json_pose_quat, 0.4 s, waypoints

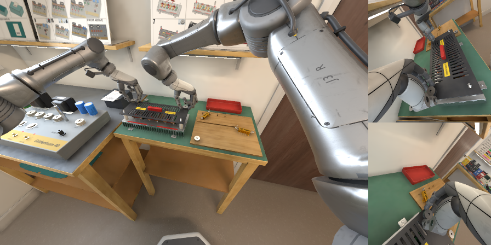R 635 -52 96, 1 -1 -100, 7 -100 1, 21, tips 15 31 134, 26 68 136, 7 70 135, -11 44 72. L 719 211 96, 1 0 -100, -7 100 0, 21, tips 16 -33 134, 26 -71 135, 6 -69 136, -11 -43 71. Base. Head -5 41. Camera 143 -6 421, 75 -6 -66, -8 -100 0
{"right": {"position": [0.635, -0.052, 0.096], "rotation": [0.003, 0.999, 0.034, 0.003], "gripper": 0.021, "thumb": [0.015, 0.031, 0.134], "index": [0.026, 0.068, 0.136], "middle": [0.007, 0.070, 0.135], "ring": [-0.011, 0.044, 0.072]}, "left": {"position": [0.719, 0.211, 0.096], "rotation": [0.003, -0.036, 0.999, -0.002], "gripper": 0.021, "thumb": [0.016, -0.033, 0.134], "index": [0.026, -0.071, 0.135], "middle": [0.006, -0.069, 0.136], "ring": [-0.011, -0.043, 0.071]}, "base": [0.000, 0.000, 0.000], "head": [-0.082, 0.708]}

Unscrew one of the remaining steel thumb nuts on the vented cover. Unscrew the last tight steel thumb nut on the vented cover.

{"right": {"position": [0.634, -0.051, 0.096], "rotation": [0.001, 0.990, 0.139, 0.003], "gripper": 0.003, "thumb": [0.016, 0.045, 0.130], "index": [0.025, 0.062, 0.133], "middle": [0.007, 0.063, 0.132], "ring": [-0.011, 0.044, 0.067]}, "left": {"position": [0.718, 0.211, 0.096], "rotation": [-0.002, -0.136, 0.991, 0.001], "gripper": 0.004, "thumb": [0.017, -0.046, 0.130], "index": [0.025, -0.065, 0.134], "middle": [0.007, -0.063, 0.133], "ring": [-0.011, -0.043, 0.068]}, "base": [0.000, 0.000, 0.001]}
